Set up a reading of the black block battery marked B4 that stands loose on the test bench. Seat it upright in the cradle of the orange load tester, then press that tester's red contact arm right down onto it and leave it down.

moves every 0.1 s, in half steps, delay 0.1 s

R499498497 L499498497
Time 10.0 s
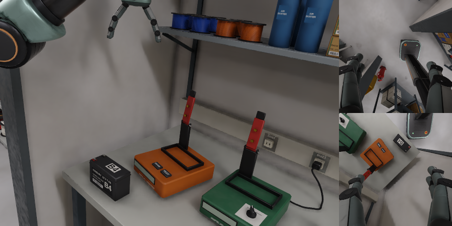C522 R470525465500600500400500496126t500425646i512574647m488574647e481470386 L276540438500600500600500504126t500575645i512426647m488426647e244467367

R499504497 L499504497
R499518497e500518500 L499518497e499520502
R499534497e500536500 L499536497e500536500
R499546497e502548501 L499546497e497548501
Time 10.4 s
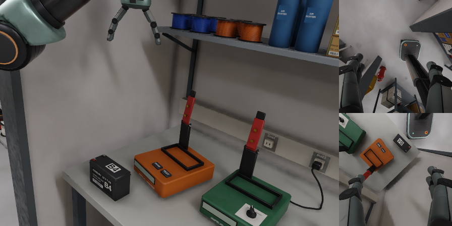C522 R470529465500600500400500496126t500425646i512574647m488574647e482474387 L276545438500600500600500504126t500575645i512426647m488426647e243471368

R499548497e504548500 L499548497e494550503
R499546497e504548500 L500548496e494548503
R499536497e498540499 L499538497e503538499
R500520496e491526500 L499520497e513522493
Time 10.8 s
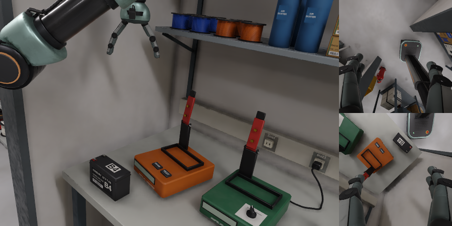C522 R470539465500600500400500496126t500425646i512574647m488574647e482484387 L276555438500600500600500504126t500575645i512426647m488426647e242480368

R500504496
hold
hold
hold
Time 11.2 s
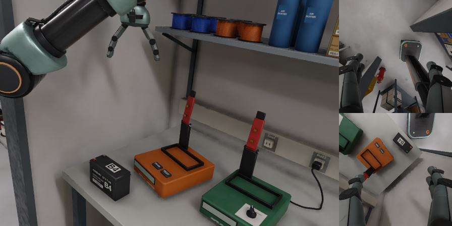C522 R470540465500600500400500496126t500425646i512574647m488574647e481485386 L276555438500600500600500504126t500575645i512426647m488426647e244481367

R498504499t500501500i500499500m500499500
R495520502500494500500t500509500i500491500m500491500
R488542505500488500500t500512500i500488500m500488500
R482568509498480499500t500511500i500489500m500489500
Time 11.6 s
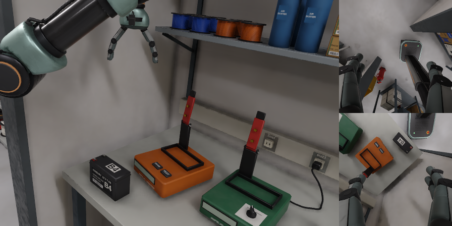C522 R469545466500600500400500492115t500433646i512565647m488565647e482487388 L276556438500600500600500504126t500575645i512426647m488426647e244481367

R479584510498474499500t500508499i500490499m500490499
R476596508497472501500t500506500i500490500m500490500
R476596503497472501500t500506500i500496500m500496500
R475600496498470499500
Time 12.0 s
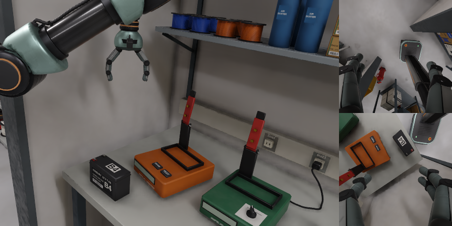C522 R464565468500600497404500472095t500442646i512554647m488554647e486492394 L276556439500600500600500504126t500575645i512426647m488426647e244481367

R475596492498472499500t500502501i500494500m500494500
R474596484498472499500t500499500i500498500m500498500
R474596480498472499500t500502500i500500499m500500499
R477594475498472499500t500512500i500493500m500493500
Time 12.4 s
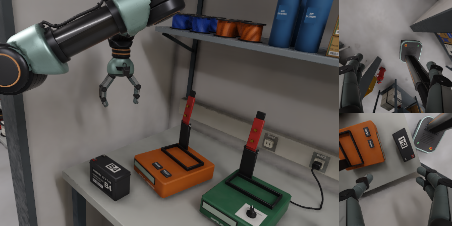C522 R459586466502600496412500452091t500444646i512552647m488552647e488499401 L276556438500600500600500504126t500575645i512426647m488426647e244482367

R477592470498472499500t500503499i500501500m500501500
R478594464499472497500t500505500i500496501m500496501
R480588460499474497500t500496499i500503500m500503500
R481582459498476499500
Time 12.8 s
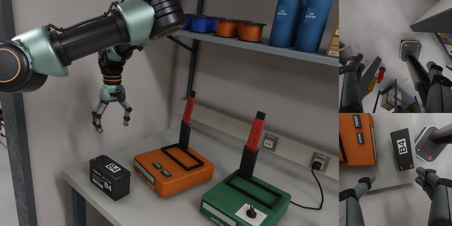C522 R454606459505600495424500435083t500450646i512550647m488550647e491506406 L276556438500600500600500504126t500575645i512426647m488426647e244481367

R482576457498478499500
R485560463499482497500
R489542474499486497500
R494520486
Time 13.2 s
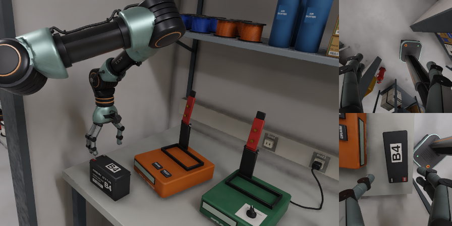C522 R451619452507600494433500426088t500447645i512552647m488552647e489509412 L277555438500600500600500504126t500575645i512426647m488426647e244481367

R497506494
hold
hold
hold
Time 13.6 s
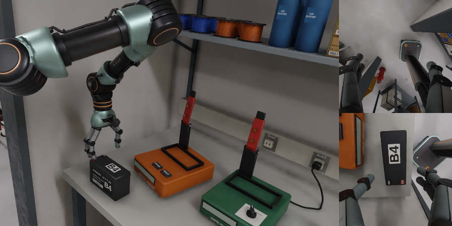C522 R451620451507600494434500425088t500447645i512552647m488552647e489509413 L276556438500600500600500504126t500575645i512426647m488426647e244481367

hold
R501496498
hold
hold
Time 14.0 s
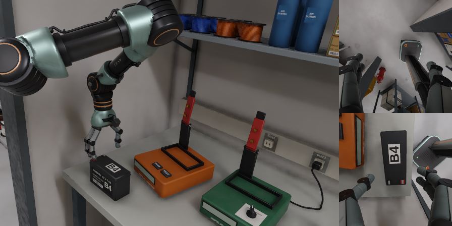C522 R451620451507600494434500425088t500447645i512552647m488552647e489509413 L276556438500600500600500504126t500575645i512426647m488426647e244481367

hold
R506516492t500504500i500499500m500499500
R513536489t500509500i500496500m500496500
R516554486t500504500i500499500m500499500
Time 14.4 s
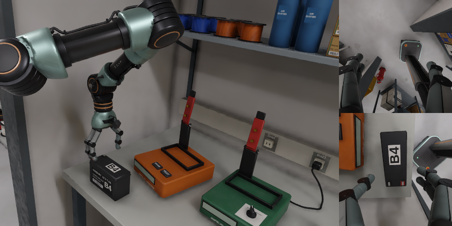C522 R452624450507600494434500425083t500450645i512551647m488551647e490512413 L276556438500600500600500504126t500575645i512426647m488426647e244481367

R516560486t500507500i500495500m500495500
R514558487t500496500i500500499m500500499
R508548489502500501500t500501500i500496500m500496500
R505536491t500496500i500501500m500501500
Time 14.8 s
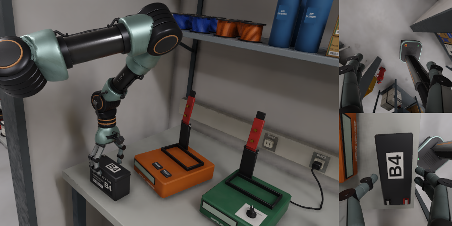C522 R455637448507600494434500425079t500452645i512548646m488548646e489516419 L276556439500600500600500504126t500575645i512426647m488426647e244481367

R504524493
R503512495
hold
hold
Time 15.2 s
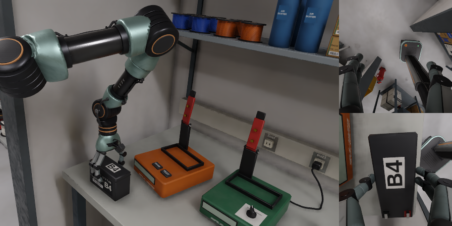C522 R456640447506600495434500425081t500450645i512549647m488549647e487516422 L276556438500600500600500504126t500575645i512426647m488426647e244482367

Rt500505500i500496500m500496500
Rt500506500i500495500m500495500
Ri500495500m500495500
Ri500495500m500495500
Ri500495500m500495500
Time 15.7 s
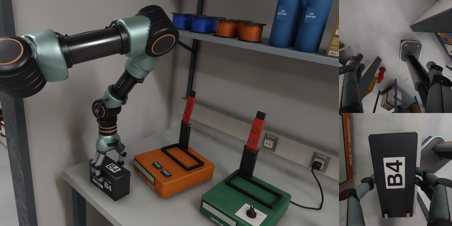C522 R456640447506600495434500425070t500456645i512544647m488544647e487516422 L276556438500600500600500504126t500575645i512426647m488426647e244482367

Rt500504500i500495500m500495500
Rt500505500i500495500m500495500
Rt500505500i500495500m500495500
Rt500505500i500499500m500499500
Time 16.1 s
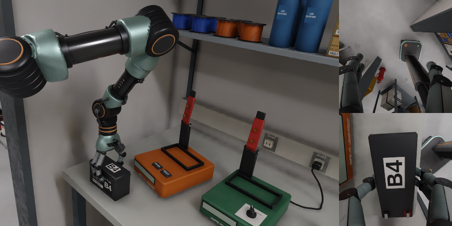C522 R456640447506600495434500425062t500460646i512539647m488539647e487516422 L276556438500600500600500504126t500575645i512426647m488426647e244482367

Rt500506500i500496500m500496500
Rt500516497i500488498m500488498
Rt500526494i500479496m500479496
Rt500528493i500478496m500478496
R498494499t500529492i500476495m500476495
R497490501
R498484504
R496474507
R493462510
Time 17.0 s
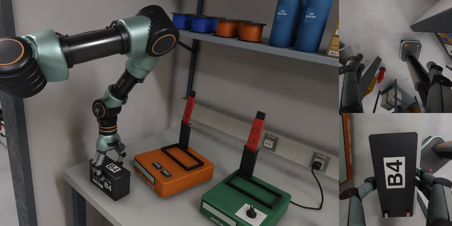C522 R456640448506600494434500425059t500462645i512538647m488538647e487516421 L277555439500600500600500504126t500575645i512426647m488426647e244482367

R488450510
R485428512
R484422514500502500500
R485424519
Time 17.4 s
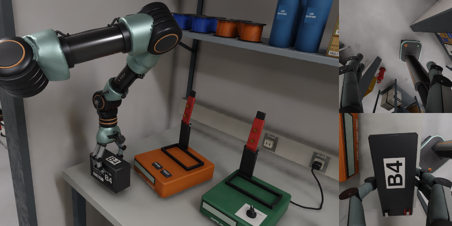C522 R455630451506600494434500425059t500462645i512538647m488538647e489513416 L277555439500600500600500504126t500575645i512426647m488426647e244482367

R492424525501504498500
R503422533501504498500
R516422538500506500500
R538432540500508500500
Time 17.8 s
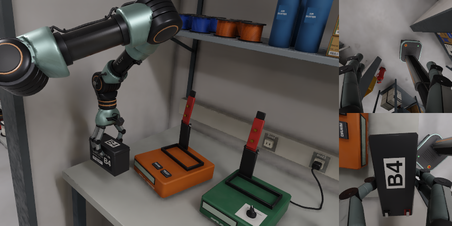C522 R455617457506600494432500427059t500462645i512538647m488538647e488506413 L277555439500600500600500504126t500575645i512426647m488426647e244482367

R557446538500508500500
R571464537501508498500
R577478533503508499500
R578486532501510498500
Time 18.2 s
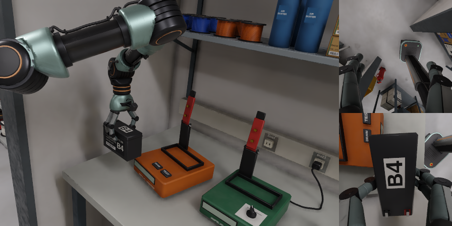C522 R468610466506600493427499431059t500462645i512538647m488538647e492511407 L277555439500600500600500504126t500575645i512426647m488426647e244482367

R579488530501510498500
R578486527501508498500
R577484525501508498500
R581486522501508498500
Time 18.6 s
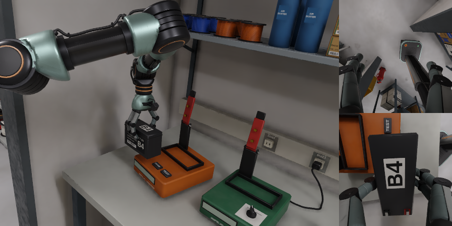C522 R486611473504600493423499436059t500462645i512538647m488538647e492512408 L277555439500600500600500504126t500575645i512426647m488426647e243482367

R580486519501508498500
R581488517
R580486515502504496500
R573488511
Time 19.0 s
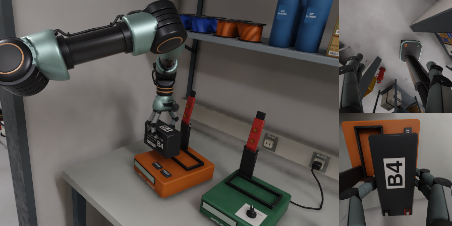C522 R504613477504600492420499440059t500462645i512538647m488537647e490513414 L277555439500600500600500504126t500575645i512426647m488426647e243482367

R563486508
R550484504
R539482502
R527482500
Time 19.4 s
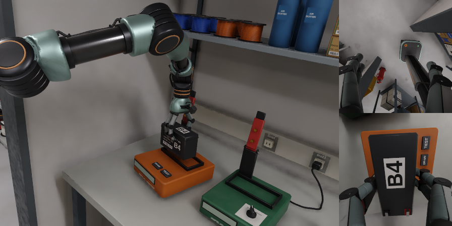C522 R518614479505600493419499441059t500462645i512538647m488537647e488515419 L277555439500600500600500504126t500575645i512426647m488426647e243482367

R517482498
hold
R497480496
hold
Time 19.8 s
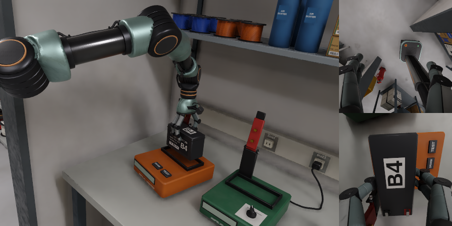C522 R522614480505600493419500441059t500462645i512538647m488538647e488516421 L277555439500600500600500504126t500575645i512426647m488426647e243482367

hold
hold
hold
R492478494
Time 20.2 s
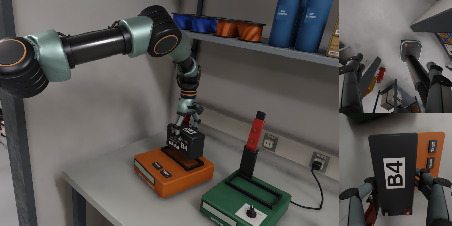C522 R522614480505600493419500441059t500462645i512538647m488538647e488516421 L277555439500600500600500504126t500575645i512426647m488426647e243482367

R489476492
hold
hold
hold
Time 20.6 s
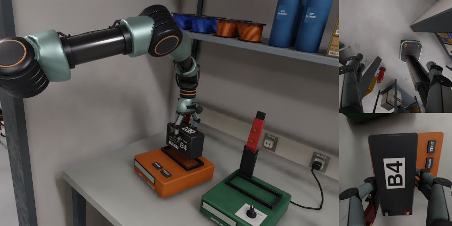C522 R521613479505600493419500441059t500462645i512538647m488538647e488515419 L277555439500600500600500504126t500575645i512426647m488426647e243482367

hold
R496492495503500504500
R497502494504500505500
R495508493504502505500
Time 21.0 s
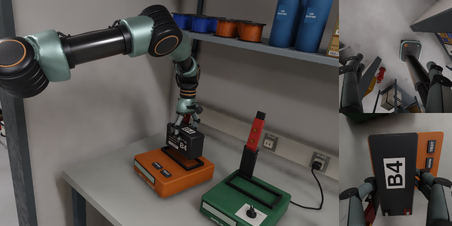C522 R521615479503600494419499441059t500462645i512538647m488538647e489517420 L277555439500600500600500504126t500575645i512426647m488426647e243482367

R496506495
R496504495
R493500496
R493498496
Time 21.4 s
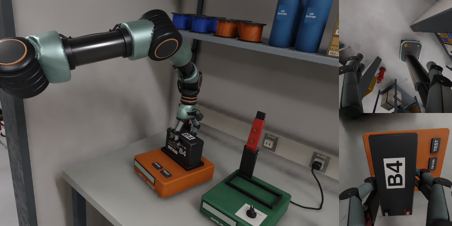C522 R521620479502600495419499441059t500462645i512538647m488538647e488519422 L277555439500600500600500504126t500575645i512426647m488426647e243482367

R495492497
R496488495
hold
hold
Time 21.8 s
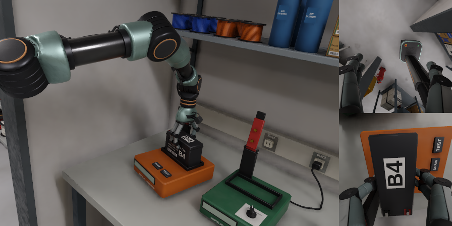C522 R521622479502600495419499441059t500462645i512538647m488538647e488519423 L277555439500600500600500504126t500575645i512426647m488426647e243482367

R496496495t500522495i500483497m500483497
Rt500508499i500494499m500494499
Rt500499500i500501500m500501500
Rt500498500i500502500m500502500
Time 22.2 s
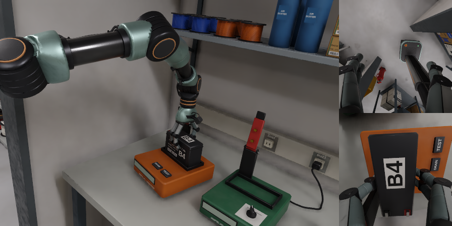C522 R521622479502600496419499441060t500460645i512538647m488538647e487519423 L277555438500600500600500504126t500575645i512426647m488426647e243482367

Rt500498500i500504500m500504500
Rt500497500i500504500m500504500
Rt500488500i500511500m500511500
Rt500490500
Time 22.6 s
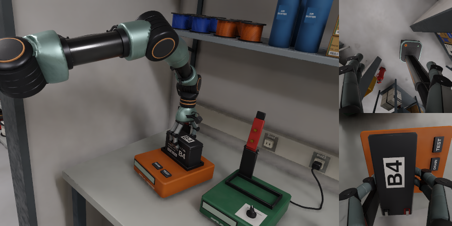C522 R521622479502600495419499441068t500457646i512542647m488542647e487519423 L277556438500600500600500504126t500575645i512426647m488426647e244482367

Rt500493500
hold
Ri500501500
hold
hold
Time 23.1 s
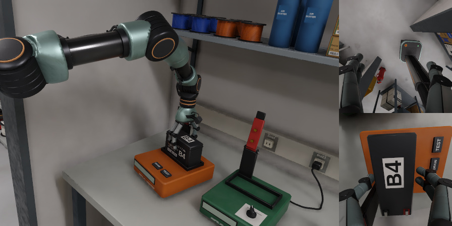C522 R521622479502600495419499441085t500448646i512551647m488550647e487519423 L277556438500600500600500504126t500575645i512426647m488426647e244482367

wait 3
R501498498
R503500499
hold
hold
R498492499
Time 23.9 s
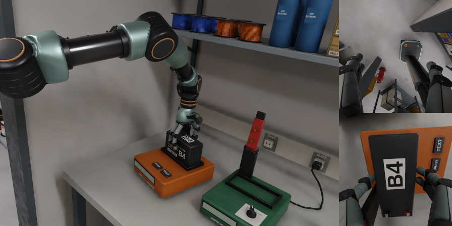C522 R521623479502600495419499441085t500448646i512551647m488550647e487520424 L277556438500600500600500504126t500575645i512426647m488426647e244482367

R500474496
R501454494
R503432495502498496500
R505418496502498492500
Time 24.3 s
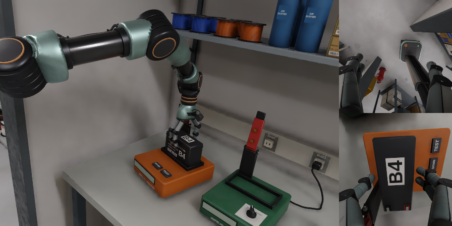C522 R522616479502600495419499441085t500448646i512551647m488550647e489517419 L277556439500600500600500504126t500575645i512426647m488426647e244482367

R508412502503498486500
R513416509505498478500
R517420520509498471500
R519426528509498466500
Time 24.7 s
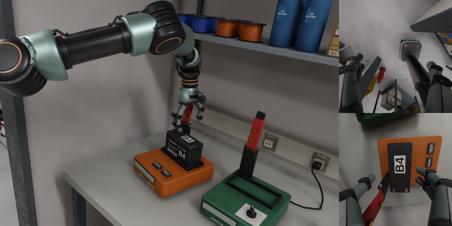C522 R525599481515599499421512440085t500448646i512551647m488550647e491512410 L277555438500600500600500504126t500575645i512426647m488426647e244481367

R520432540510498463500
R514442548512498464500
R491460552508500475500
R468478553505500487500
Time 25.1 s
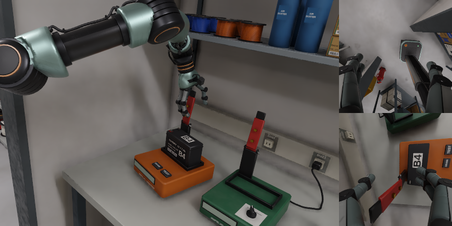C522 R529585490540592507428536441085t500448646i512551647m488551647e486504414 L277556438500600500600500504126t500575645i512426647m488426647e244481367

R463490544
R472496528
R485496512
hold
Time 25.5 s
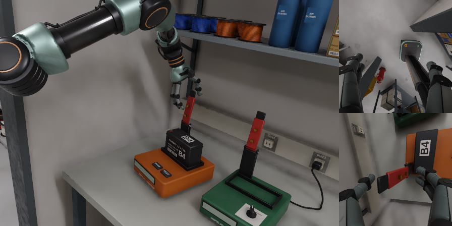C522 R522584499543590507429539441085t500448646i512551647m488551647e480500423 L276556439500600500600500504126t500575645i512426647m488426647e244482367

hold
R500498496500500500500
R497498496
R486496488
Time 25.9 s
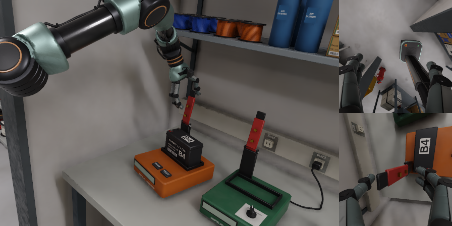C522 R522584499543590508429539441085t500448646i512551647m488551647e479500423 L277555438500600500600500504126t500575645i512426647m488426647e244482367

R474494477
R461490466497502501500
R449490460495504502500
R440496455494506503500t500501500
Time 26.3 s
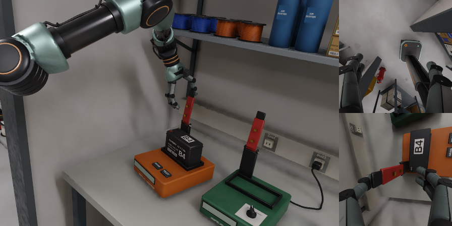C522 R516583494543590506428538441086t500448646i512551647m488551647e482498417 L277556439500600500600500504126t500575645i512426647m488426647e244482367

R436504453494504503500
R436514453494504503500
R437524456494504503500
R443534459
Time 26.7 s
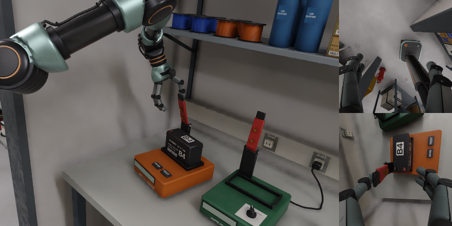C522 R503585485541591501426534442085t500448646i512551647m488551647e484498412 L276556438500600500600500504126t500575645i512426647m488426647e244481367

R447544459498502504500t500501500
R454554463499502506500
R462558469
R470560475500500504500
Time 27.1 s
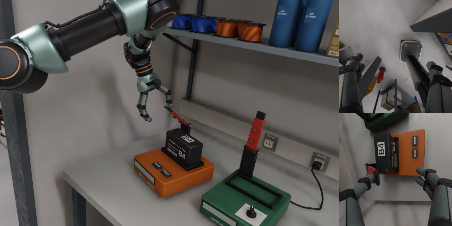C522 R492595477538592499424531443085t500448646i512551647m488551647e486501411 L276556438500600500600500504126t500575645i512426647m488426647e244481367

R476560481
R484552487503500504500
R489544490t500501500
R495532493
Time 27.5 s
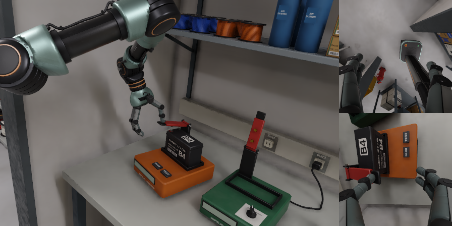C522 R488607474536593500423530443085t500448646i512551647m488551647e487505414 L276556439500600500600500504126t500575645i512426647m488426647e244481367

R497522496
R499510497
Rt500499500
R499498497
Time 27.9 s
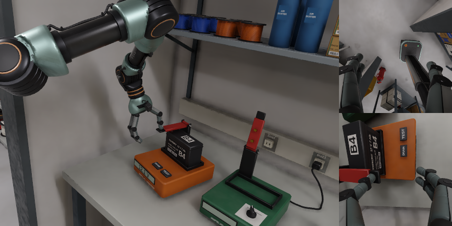C522 R487612473536593500423530443085t500449646i512551647m488551647e486505416 L276556438500600500600500504126t500575645i512426647m488426647e244482367

hold
R501494498
R499474497498498499500
R497448496
R490418488496500500500
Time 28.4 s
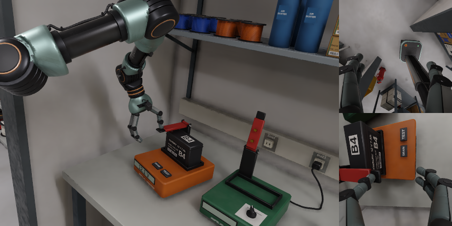C522 R487608474537593500424530442085t500448646i512551647m488551647e487504413 L277556439500600500600500504126t500575645i512426647m488426647e244482367

R482402479494500499500
R475404471493500496500
R471418469493500496500
R475436474495500497500
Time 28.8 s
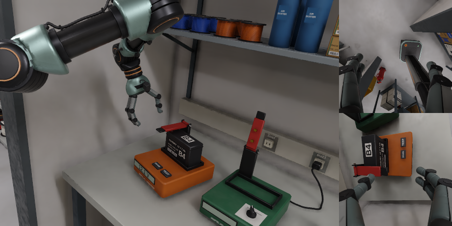C522 R483589469538592496424529441085t500448646i512551647m488551647e487499405 L277555438500600500600500504126t500575645i512426647m488426647e244481367

R484458483496500500500
R492480489
R498492495
hold
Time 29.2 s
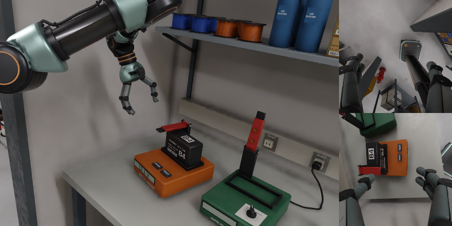C522 R480582466538592494425527440085t500448646i512551647m488551647e486496403 L276556438500600500600500504126t500575645i512426647m488426647e244481367

hold
hold
hold
hold
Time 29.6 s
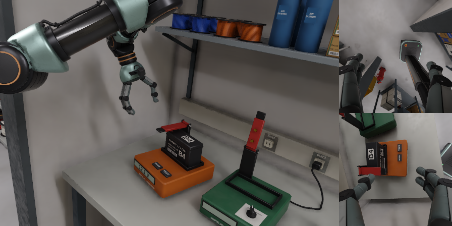C522 R480582466538592494424527440085t500448646i512551647m488551647e486496403 L276556438500600500600500504126t500575645i512426647m488426647e244481367

hold
hold
hold
hold
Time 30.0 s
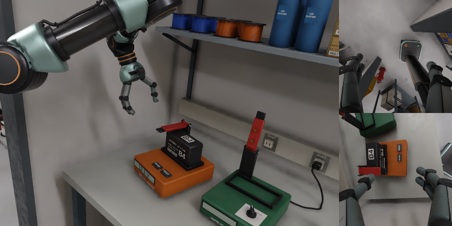C522 R480582466538592494424527440085t500448646i512551647m488551647e486496403 L276556438500600500600500504126t500575645i512426647m488426647e244481367

hold
hold
hold
hold
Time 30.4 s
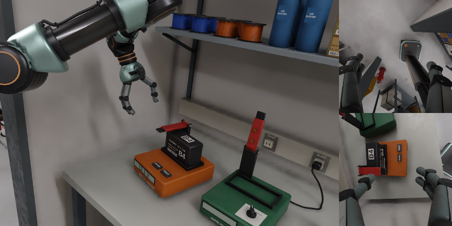C522 R480582466538592494424527440085t500448646i512551647m488551647e486496403 L276556438500600500600500504126t500575645i512426647m488426647e244481367

done
